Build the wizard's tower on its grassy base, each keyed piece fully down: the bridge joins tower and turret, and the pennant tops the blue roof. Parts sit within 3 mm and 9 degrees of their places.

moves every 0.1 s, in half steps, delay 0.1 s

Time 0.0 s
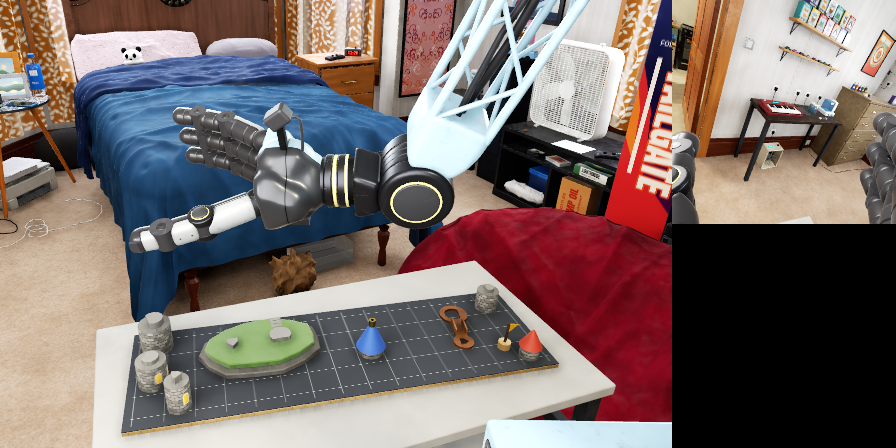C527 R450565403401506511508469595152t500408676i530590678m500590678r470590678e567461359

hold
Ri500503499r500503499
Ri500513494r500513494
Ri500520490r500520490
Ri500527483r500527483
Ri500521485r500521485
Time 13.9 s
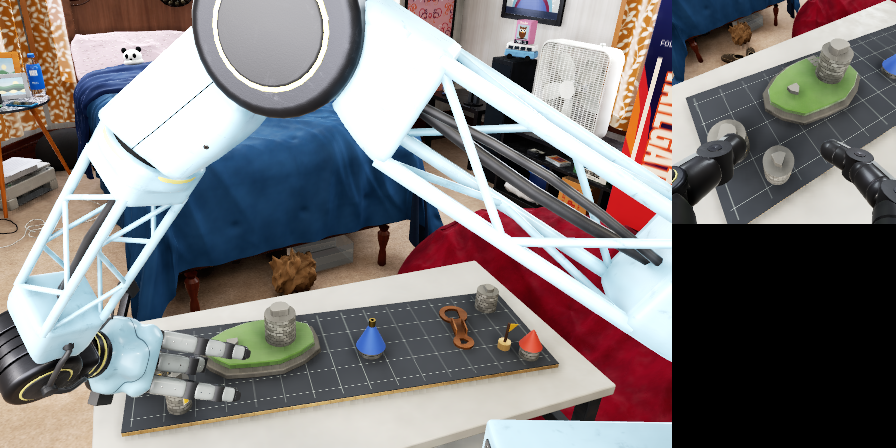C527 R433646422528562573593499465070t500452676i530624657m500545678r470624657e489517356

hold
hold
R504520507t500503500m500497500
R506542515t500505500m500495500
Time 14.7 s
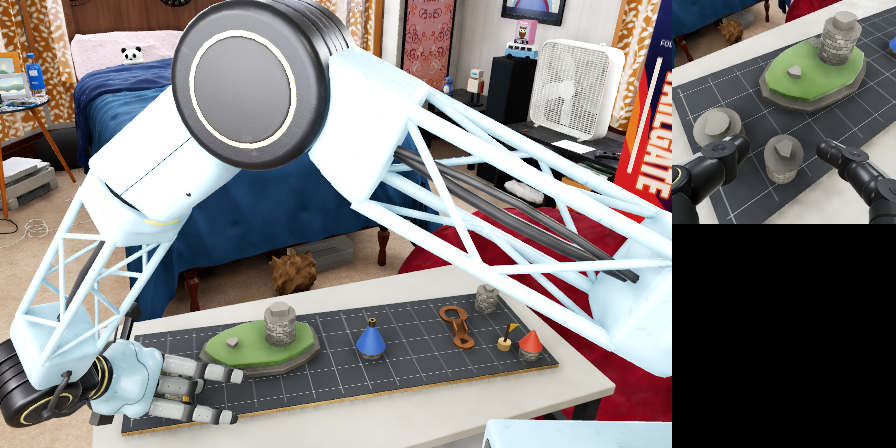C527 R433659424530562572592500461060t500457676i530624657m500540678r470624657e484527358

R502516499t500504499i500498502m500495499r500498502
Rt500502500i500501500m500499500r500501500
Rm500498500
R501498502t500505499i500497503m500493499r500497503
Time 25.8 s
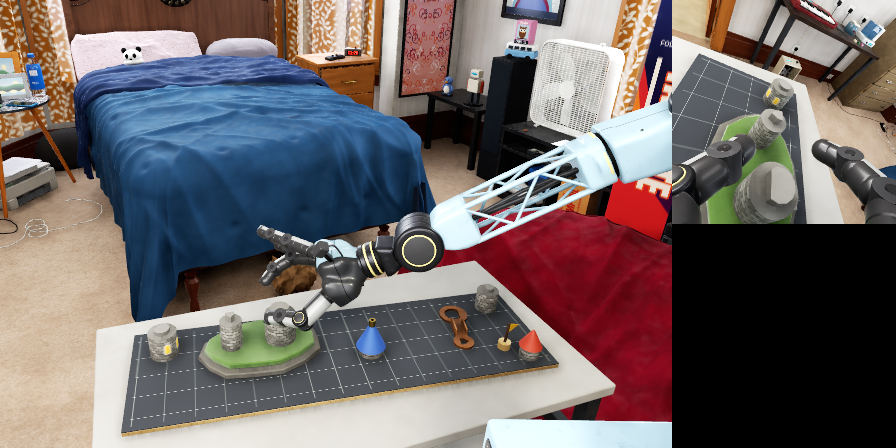C527 R471643461411544507485455588052t500461676i530623658m500537678r470624657e631554440

R522492506516510498500i500501499e432386479
R524494504518510497500e438402478
R524494504518510497500e451426480
R528494503519512495500e457434479
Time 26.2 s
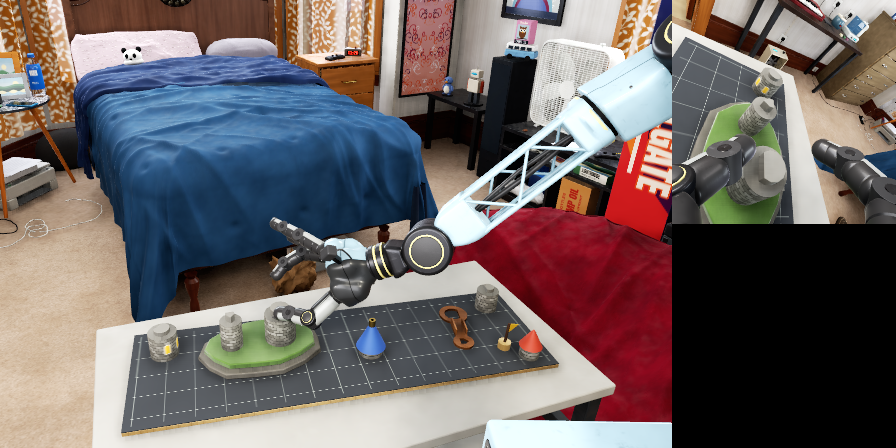C527 R476642462412544518490446583052t500461676i530624657m500537678r470624657e618531436

R536494503526516491500e446424471
R546492502533518483500e425408460
R553492504535518476500
R554490506534518472500
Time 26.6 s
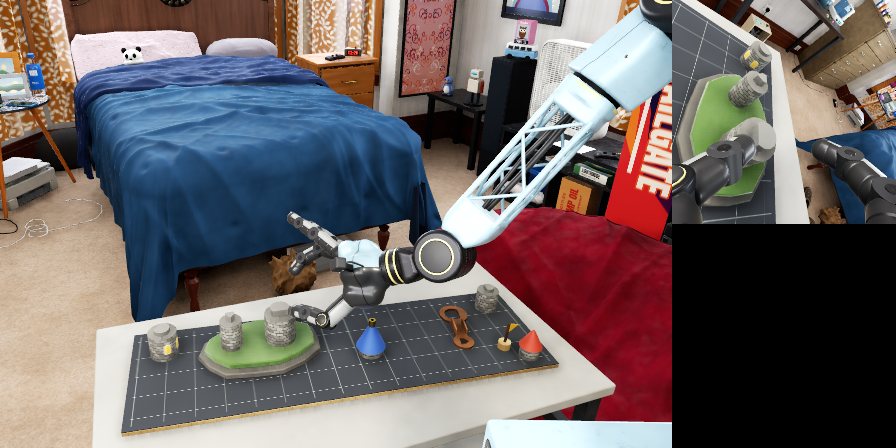C527 R485640463418545536493431572052t500461676i530624657m500537678r470624657e608516430

R554492506530516467500
R555492506527514462500
R556492508524512458500
R556494508519510455500
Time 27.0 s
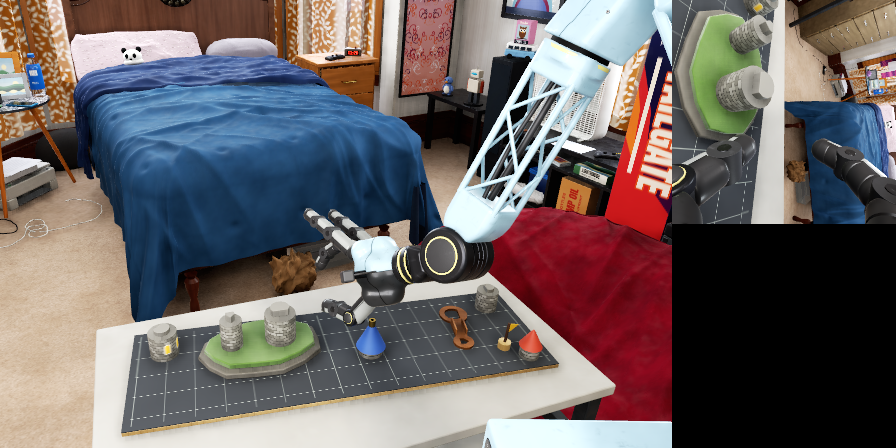C527 R497638465435553554482420557052t500461676i530624657m500537678r470624657e589497419

R558494507514506453500
R558494509510504452500
R561494510505500451500
R561498510501496450500
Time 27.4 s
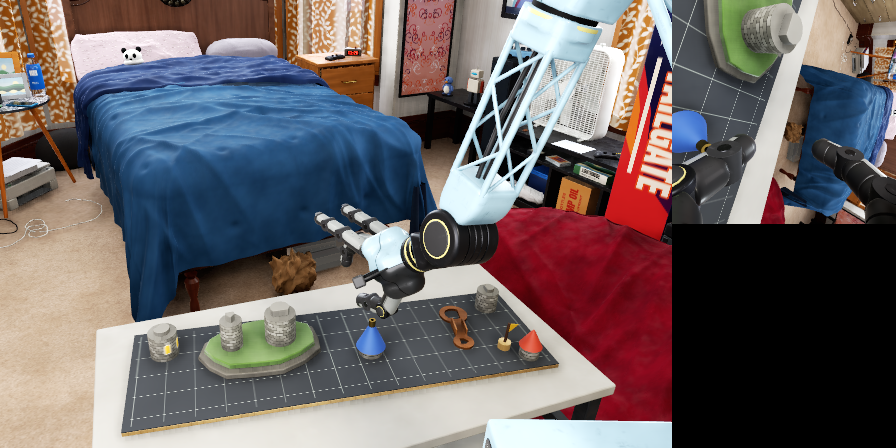C527 R510637467455565561458424550052t500461676i530624657m500537678r470624657e574485404

R563498512496492449500
R566498513493488450500
R568500515487484452500
R573502515483478453500
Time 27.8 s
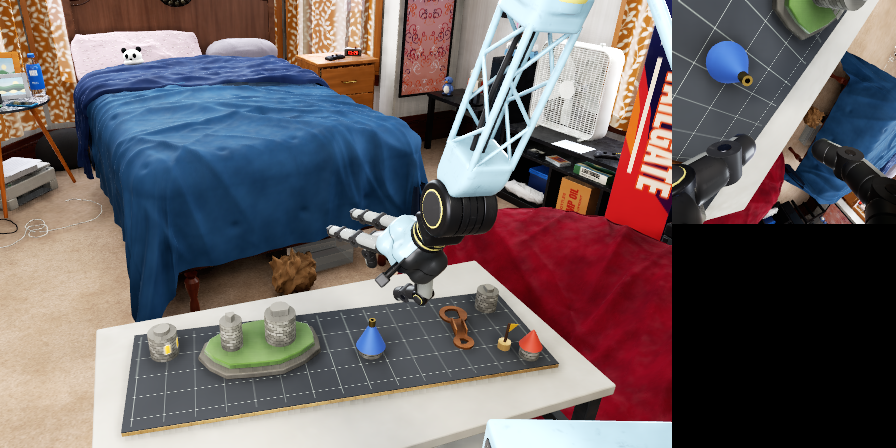C527 R524637470476578557431444547052t500461676i530625657m500537678r470624657e564477391

R575504517482472455500
R578506518481468460500
R584510520479462462500
R587514524480458464500
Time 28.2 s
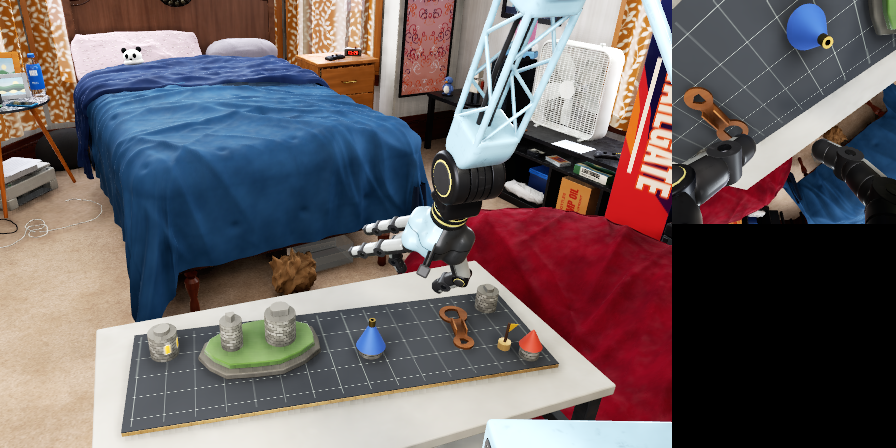C527 R540638473490590543410474535052t500461676i530624657m500537678r470624657e560476387

R587520524481452470500e545516542
R581526523485452475500e552520548
R564534522489460482500e547526549
R545534519493474489500
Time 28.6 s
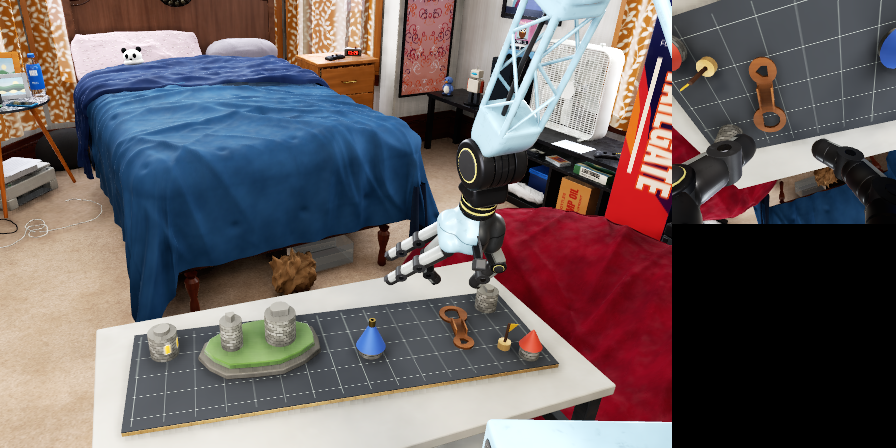C527 R558643478498595530400496504052t500461676i530624657m500537678r470624657e569478395

R519524509496488495500
hold
R500500500
R500500500500500500500
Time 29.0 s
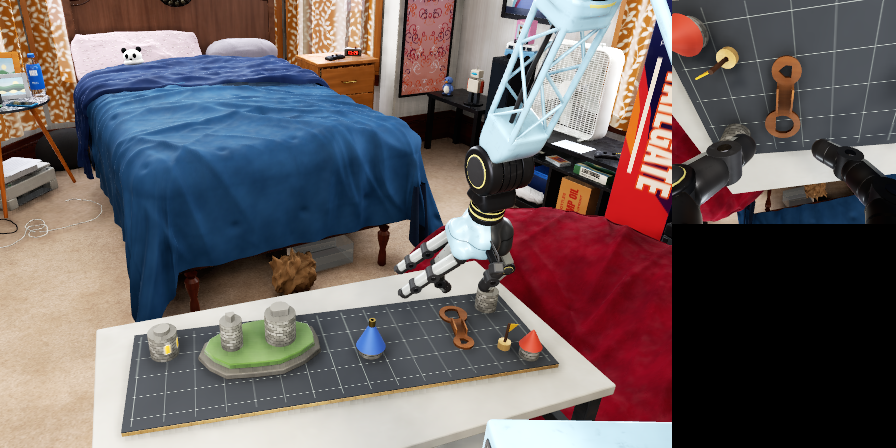C527 R562647480499596528400500495052t500461676i530624657m500537678r470624657e573482401

R502500499
hold
hold
hold
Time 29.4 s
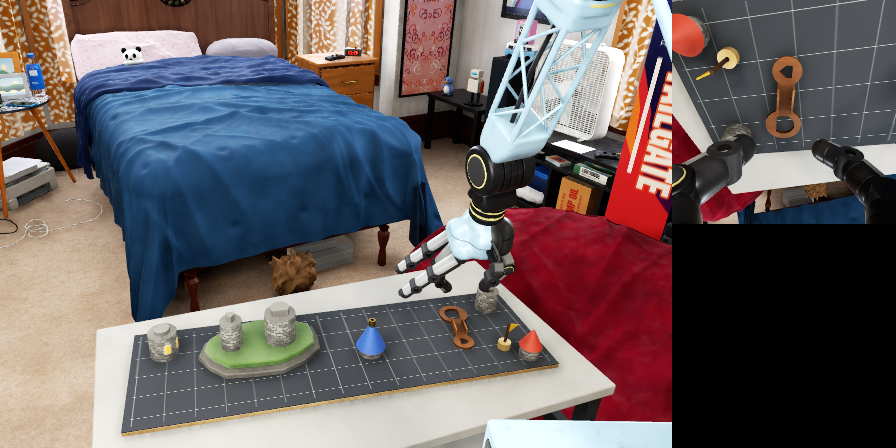C527 R562647480499596528400500495052t500461676i530624657m500537678r470624657e573482401

R499520504t500503500m500496500
R500540508t500505500m500495500
R501560510m500495500
R501566510t500501500
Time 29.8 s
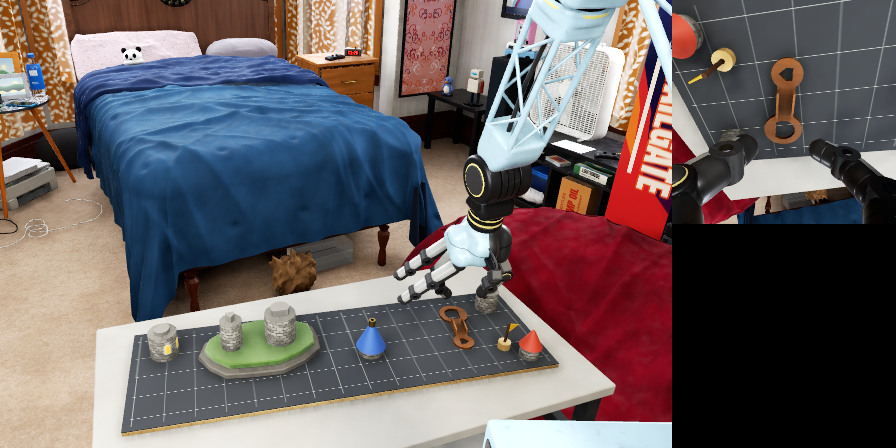C527 R562653481499596527400500495046t500464676i530624657m500533678r470624657e572485404

R499568504t500504499i500497502m500493498r500498501
R499566502t500500501i500500499m500499500r500500499
R500552500t500503499i500499500m500496499r500499500
R502534499t500501501i500502498m500502501r500502498
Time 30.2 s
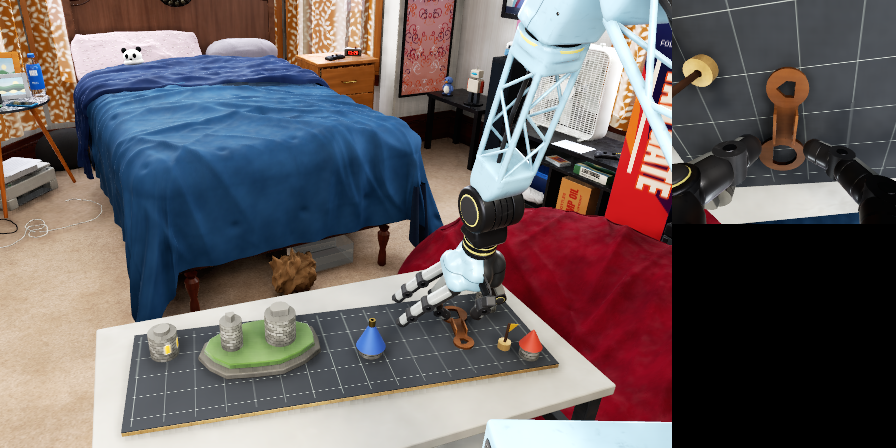C527 R562667482499596527400500495039t500466676i530623658m500529678r470623658e569494413

R500514500t500501500i500501499r500501499
Ri500501500
Ri500501500r500501500
hold
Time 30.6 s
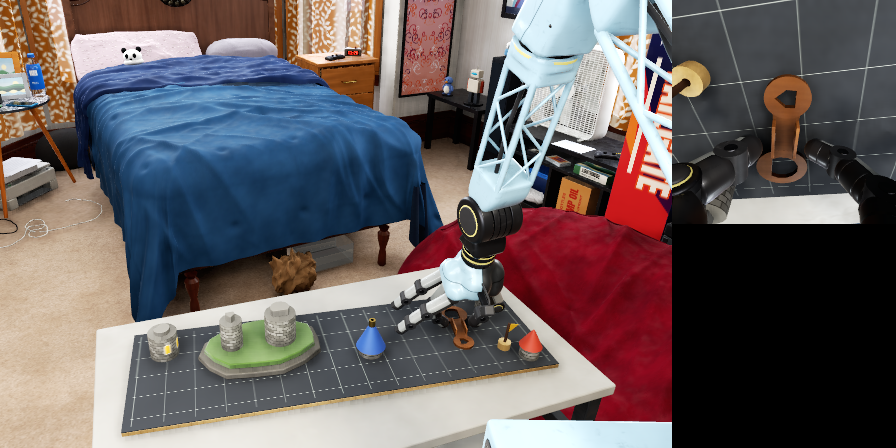C527 R562670482499596528400500495039t500467676i530625657m500530678r470624657e568498416

Rt500502500m500498500
Rt500505500m500494500
Rt500509500m500491500
Rt500511500m500490500
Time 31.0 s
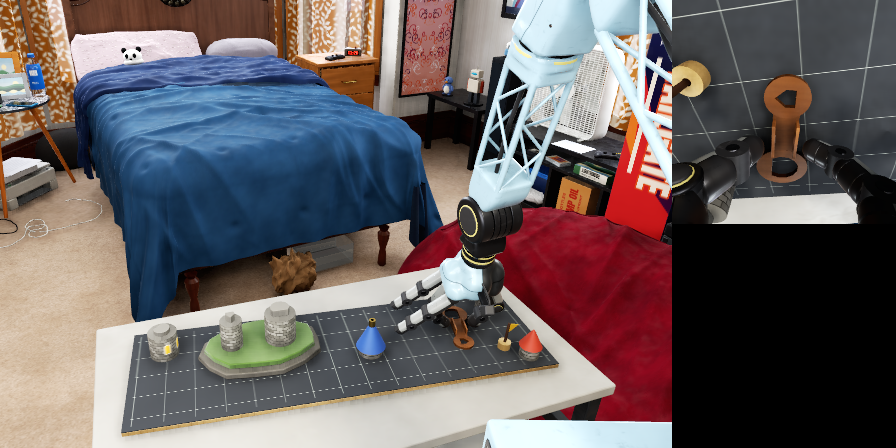C527 R562670482499596528400500495033t500470676i530625657m500527678r470625657e568498415

Rt500502499m500497499
Rt500506498i500498502m500491497r500498502
Rt500510497i500494505m500484494r500494505
Rt500513496i500491507m500480493r500491508
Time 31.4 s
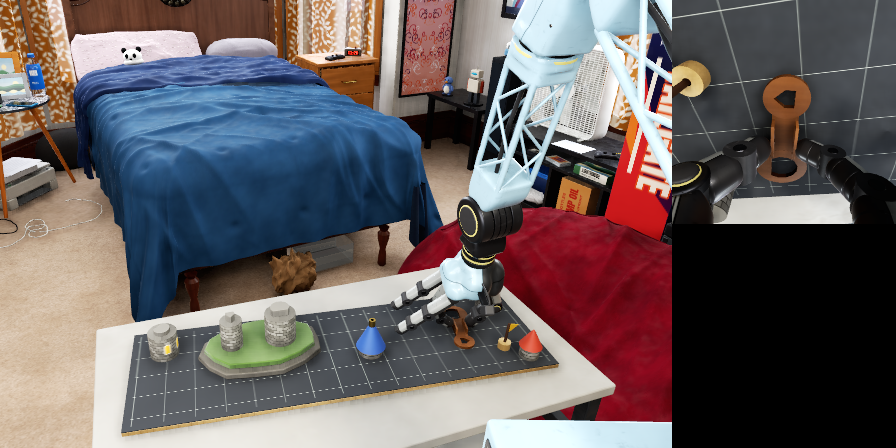C527 R562670482498596528400500495020t500476675i530624658m500520677r470624658e568497415

R500498500i500492506r500492507
R500484500t500512496i500492506m500481493r500492506
R498466499500502500500i500492505r500492506
R479442493500508500500i500492505
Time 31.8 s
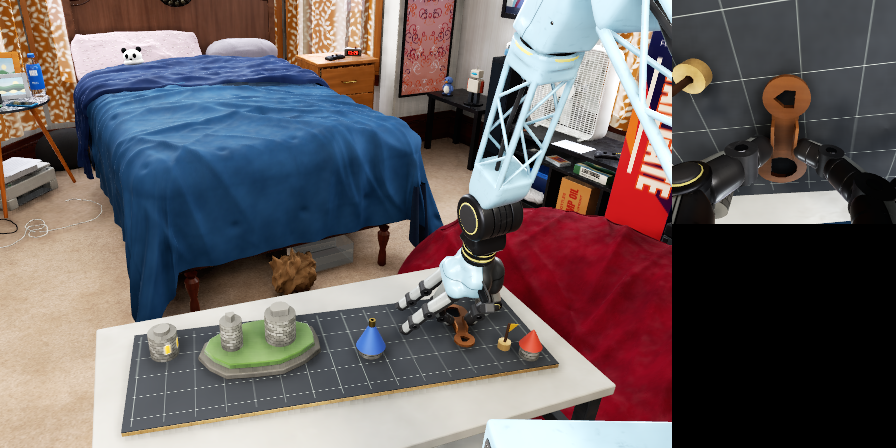C527 R562668482499596528400500495018t500477675i530613666m500519677r470612668e569497415

R456426489500516500500i500492505
R434428485499524498500i500492505r500499500
R423440484499530498500i500492505e424472436
R412454482499534498500i500493503e426482443
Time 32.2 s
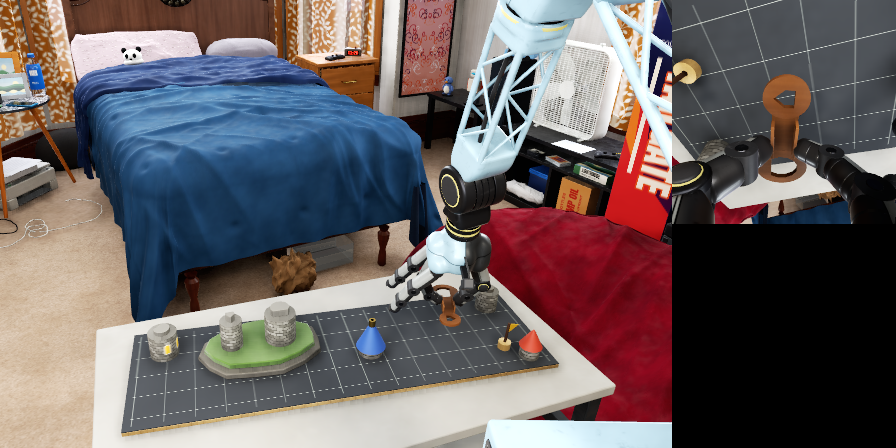C527 R552654479502596528400500508018t500477675i530603673m500519677r470607671e561488404

R407462480499536498500i500496502r500495503e431490451
R403468479500536500500i500497501r500493504e435498458
R401474479500538500500i500497501e433504460
R404480481499538498500e427512460
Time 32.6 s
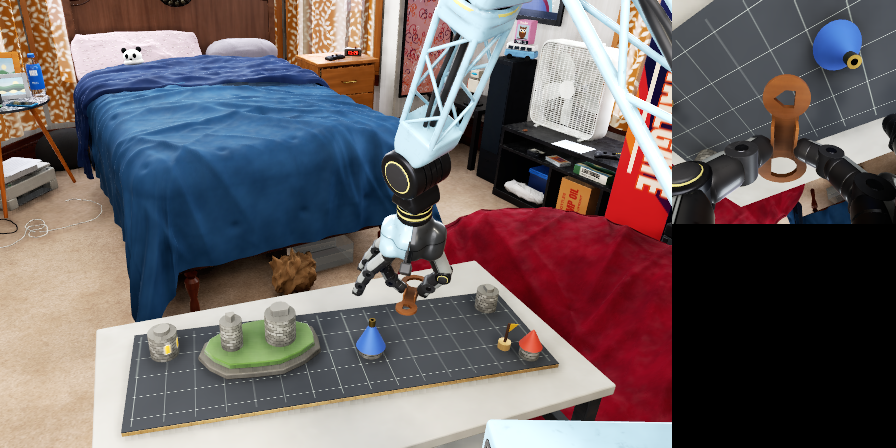C527 R532646475509596526406499534018t500477675i530597675m500519677r470602673e547485393

R401482479499536498500r500497501
R403486479499536498500
R404488481500538500500r500497501
R404490481500538500500r500496501
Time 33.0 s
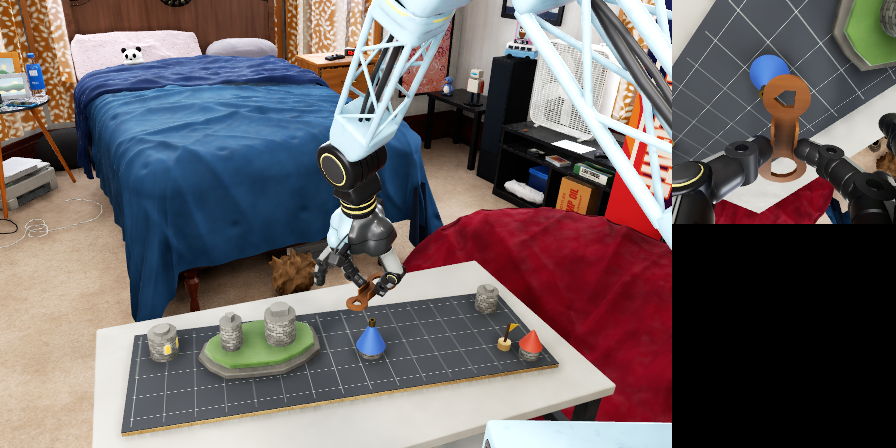C527 R512642471516596522419500558018t500477675i530594676m500519677r470598675e532488386

R401492479502536499500
R403494479502536499500
R404496481500536500500
R404498481500536500500
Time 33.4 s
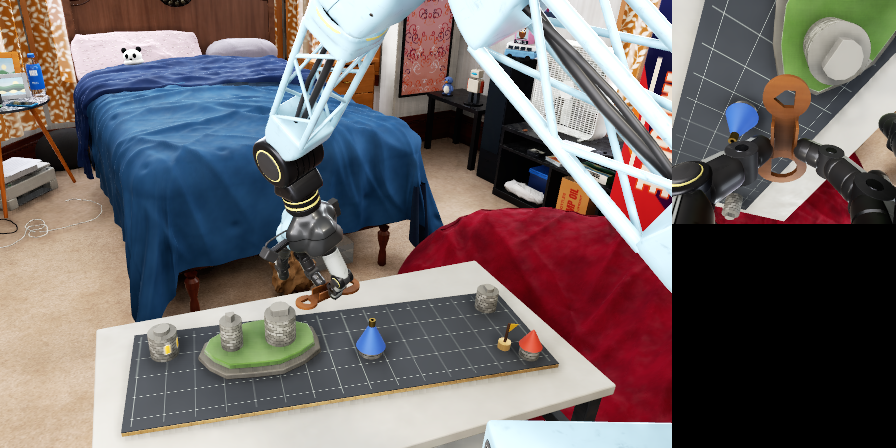C527 R491641467522596518438500578018t500477675i530594676m500519677r470594676e519495380

R404502481500536500500
R404504481500536500500
R408506482500536500500
R427510485500528500500
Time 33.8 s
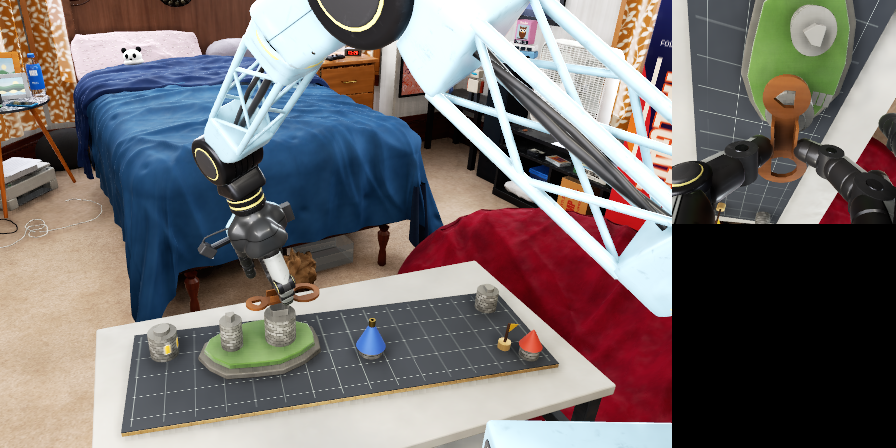C527 R471641463526596511461500592018t500477675i530594676m500519677r470595676e507505378

R451512488500518500500
R478508496501508502500
R493504498
hold
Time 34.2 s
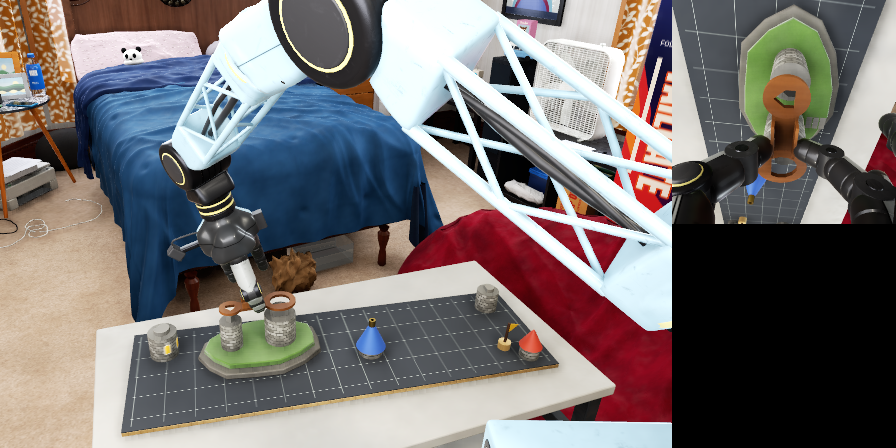C527 R462643461527596508472500596018t500477675i530594676m500519677r470595676e501513378

hold
R499506504
R499512504
R499514502
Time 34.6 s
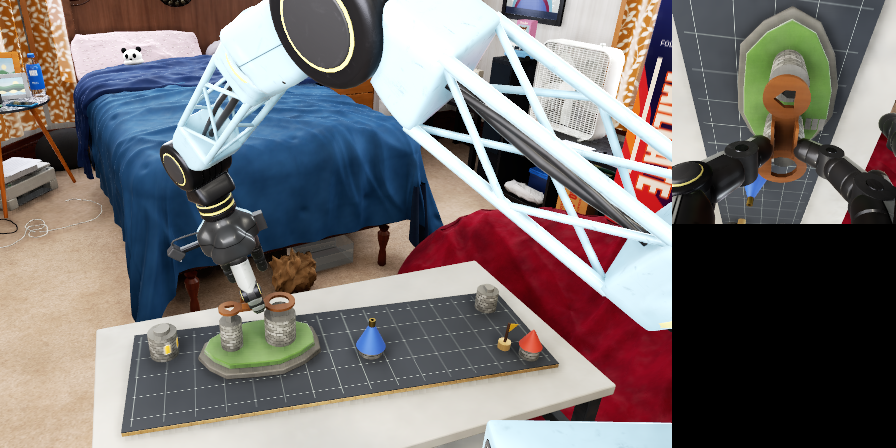C527 R462644462526596508472500596018t500477675i530594676m500519677r470595676e501513378

R500512500
R502514499
R502518499
R500520500
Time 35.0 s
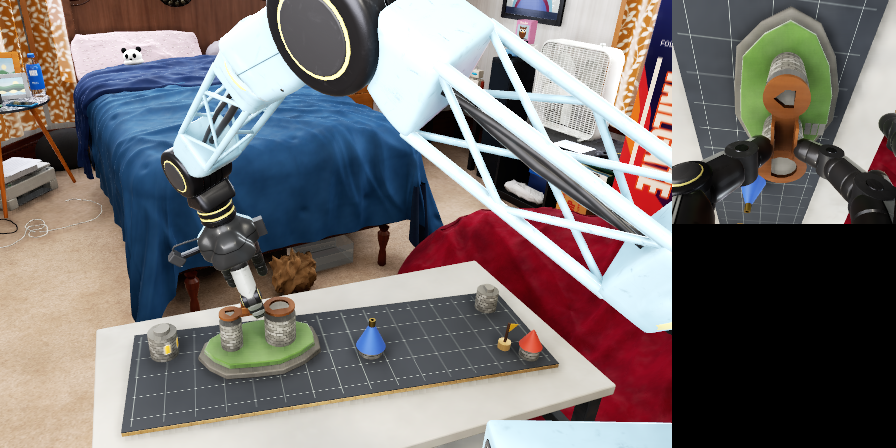C527 R462647462526596508472500596018t500477675i530594676m500519677r470595676e500515379

R500516500
R500508500
hold
hold
Rt500509497m500486495
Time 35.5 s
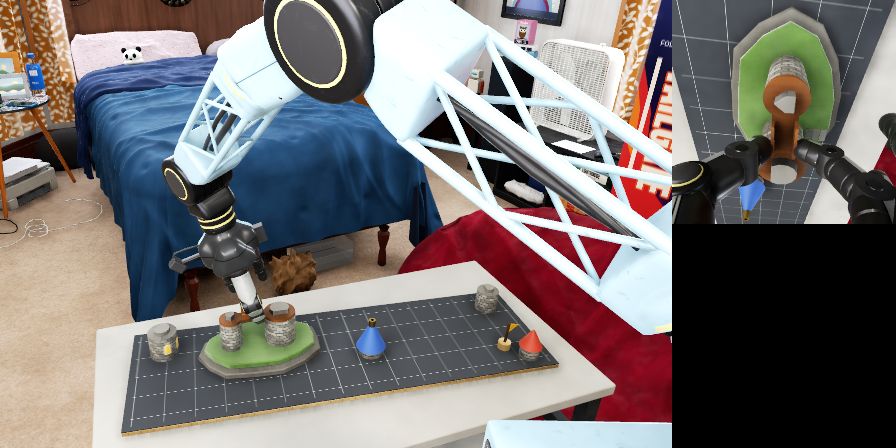C527 R462650462526596508472500596019t500477675i530594676m500519678r470595676e500517379

Rt500503499m500495499
R502498499t500499500m500501500
hold
R500498500t500499500
R500496500t500499500m500500499
R500486500t500497500i500502499m500503500r500502499
